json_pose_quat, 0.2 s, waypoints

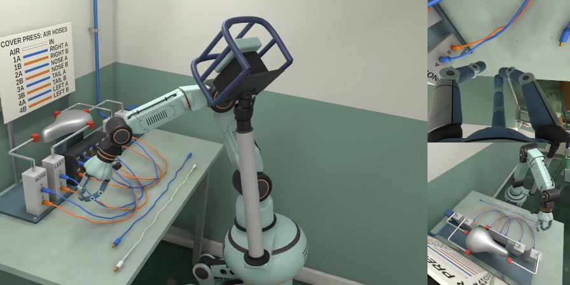R 457 355 141, 33 30 -89, -70 71 -3, 18, tips 0 -34 146, 7 4 147, -7 4 147. Base. Camera -205 1296 919, 23 -87 -44, -95 -30 10
{"arm": {"position": [0.457, 0.355, 0.141], "rotation": [0.217, -0.374, 0.898, 0.074], "gripper": 0.018, "thumb": [0.000, -0.034, 0.146], "index": [0.007, 0.004, 0.147], "middle": [-0.007, 0.004, 0.147]}, "base": [0.000, 0.000, 0.000]}

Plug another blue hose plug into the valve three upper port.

{"arm": {"position": [0.426, 0.358, 0.133], "rotation": [0.203, -0.445, 0.868, 0.086], "index": [0.007, 0.004, 0.146], "middle": [-0.007, 0.004, 0.146]}}
